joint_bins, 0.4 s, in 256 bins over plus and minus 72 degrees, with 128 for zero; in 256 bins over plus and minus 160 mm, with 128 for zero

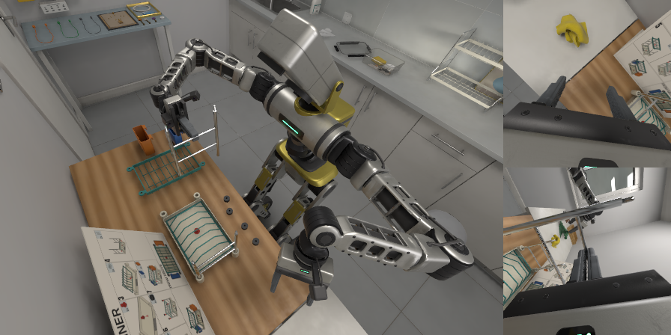R joints 114 64 -111 109 12 48 -3, 411 -96 373, -1 100 0, 0 0 100, 5. L joints 112 73 -93 118 -100 99 -104, 425 365 252, 34 24 -91, 57 -82 0, 76. Torso joints 377. Base. Camera 590 359 852, -41 -45 -79, -80 60 7

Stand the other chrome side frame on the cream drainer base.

118 125 128 121 128 132 119 0 128 128 128 128 128 128 128 176 128 128 128 128
